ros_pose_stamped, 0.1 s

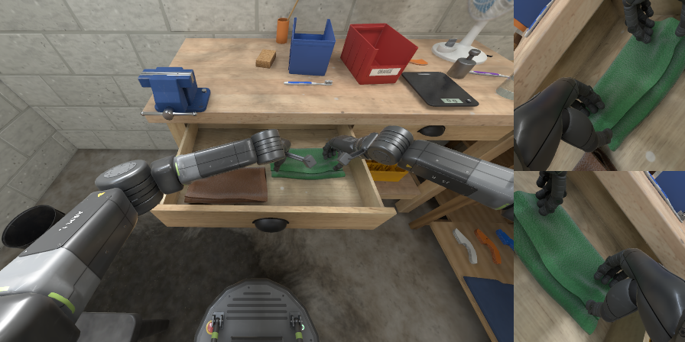R 557 -261 759, 7 0 -100, 93 37 6, 36, tips 15 21 125, 21 72 125, 4 72 125, -13 72 121, -27 74 109. L 549 -79 759, 6 0 -100, -92 38 -6, 35, tips 15 -22 124, 21 -72 126, 4 -72 125, -13 -72 122, -27 -74 109. Base. Head 0 46. Camera 144 -2 1272, 59 0 -81, 0 -100 0
right_pose: {position: {x: 0.5566, y: -0.2605, z: 0.7589}, orientation: {x: 0.562, y: 0.826, z: 0.017, w: 0.028}}
right_gripper: {position: 0.0358}
right_thumb: {thumb_x: 0.0151, thumb_y: 0.0213, thumb_z: 0.1247}
right_index: {index_x: 0.0212, index_y: 0.0720, index_z: 0.1253}
right_middle: {middle_x: 0.0040, middle_y: 0.0722, middle_z: 0.1249}
right_ring: {ring_x: -0.0127, ring_y: 0.0720, ring_z: 0.1214}
right_little: {little_x: -0.0274, little_y: 0.0744, little_z: 0.1094}
left_pose: {position: {x: 0.5493, y: -0.0793, z: 0.7590}, orientation: {x: -0.556, y: 0.830, z: -0.016, w: 0.028}}
left_gripper: {position: 0.0352}
left_thumb: {thumb_x: 0.0151, thumb_y: -0.0219, thumb_z: 0.1240}
left_index: {index_x: 0.0207, index_y: -0.0717, index_z: 0.1256}
left_middle: {middle_x: 0.0041, middle_y: -0.0723, middle_z: 0.1254}
left_ring: {ring_x: -0.0129, ring_y: -0.0725, ring_z: 0.1218}
left_little: {little_x: -0.0273, little_y: -0.0741, little_z: 0.1089}
base: {forward: 0.0000, left: 0.0000, turn_left: 0.000}
head: {pan: 0.001, tilt: 0.799}

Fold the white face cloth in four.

right_pose: {position: {x: 0.5503, y: -0.2628, z: 0.7905}, orientation: {x: 0.562, y: 0.827, z: 0.003, w: 0.008}}
right_gripper: {position: 0.0362}
right_index: {index_x: 0.0212, index_y: 0.0720, index_z: 0.1254}
right_middle: {middle_x: 0.0041, middle_y: 0.0720, middle_z: 0.1254}
right_ring: {ring_x: -0.0125, ring_y: 0.0719, ring_z: 0.1213}
right_little: {little_x: -0.0274, little_y: 0.0745, little_z: 0.1093}
left_pose: {position: {x: 0.5479, y: -0.0781, z: 0.7910}, orientation: {x: -0.557, y: 0.831, z: -0.005, w: 0.005}}
left_gripper: {position: 0.0354}
left_thumb: {thumb_x: 0.0151, thumb_y: -0.0217, thumb_z: 0.1240}
left_index: {index_x: 0.0208, index_y: -0.0716, index_z: 0.1256}
left_middle: {middle_x: 0.0042, middle_y: -0.0717, middle_z: 0.1257}
left_ring: {ring_x: -0.0128, ring_y: -0.0725, ring_z: 0.1218}
left_little: {little_x: -0.0272, little_y: -0.0743, little_z: 0.1089}
head: {pan: -0.002, tilt: 0.798}
